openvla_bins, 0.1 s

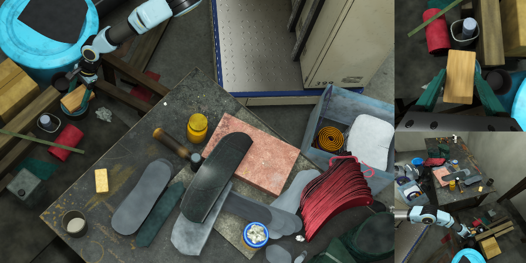R -425 -123 2013, -37 60 70, -67 -70 24, 60. Camera 1938, 6 -38 -92

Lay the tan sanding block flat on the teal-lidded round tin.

125 130 134 128 128 128 160
